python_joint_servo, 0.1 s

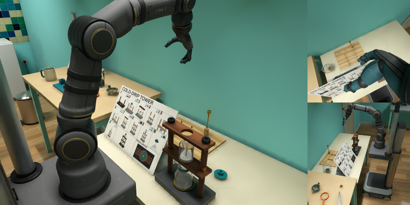R joints 25 10 27 74 12 77 69, 508 71 511, 3 77 -64, 51 -56 -65, 70, tips 13 -2 105, 18 81 106, 4 80 105. Torso joints 569. Base. Camera -106 -501 708, 59 68 -44, 75 -66 -1
arm.servo_j([0.438, 0.172, 0.463, 1.290, 0.207, 1.351, 1.200])
arm.gripper.move(0.070)
arm.move_thumb(0.013, -0.002, 0.105)
arm.move_index(0.018, 0.081, 0.106)
arm.move_middle(0.004, 0.080, 0.105)
torso.move(0.569)
base.move(0.000, 0.000, 0.000)

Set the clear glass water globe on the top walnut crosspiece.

arm.servo_j([0.437, 0.173, 0.463, 1.290, 0.205, 1.351, 1.201])
arm.move_thumb(0.012, -0.002, 0.104)
arm.move_index(0.017, 0.080, 0.106)
base.move(0.038, 0.041, 0.001)
